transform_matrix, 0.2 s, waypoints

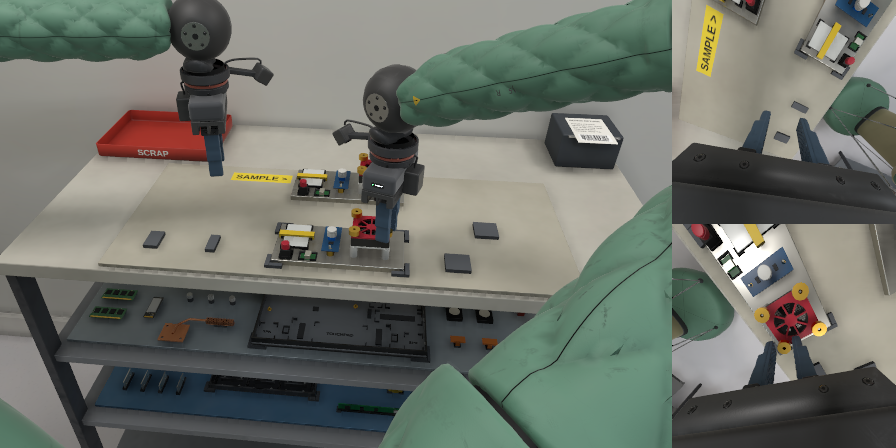R 678 -193 75, 0 0 -100, 98 -17 -1, 24. L 701 88 141, 0 0 -100, -93 -36 0, 38. Camera -12 -280 569, 79 19 -58, 24 -97 1
right matrix: 0.173 0.985 -0.005 0.678 0.985 -0.173 0.005 -0.193 0.004 -0.006 -1.000 0.075; gripper: 0.024
left matrix: 0.363 -0.932 0.001 0.701 -0.932 -0.363 0.003 0.088 -0.002 -0.002 -1.000 0.141; gripper: 0.038

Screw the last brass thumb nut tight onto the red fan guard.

right matrix: -0.209 0.978 -0.007 0.678 0.978 0.209 0.003 -0.193 0.004 -0.006 -1.000 0.075
left matrix: 0.362 -0.932 0.001 0.701 -0.932 -0.362 0.003 0.088 -0.002 -0.002 -1.000 0.141
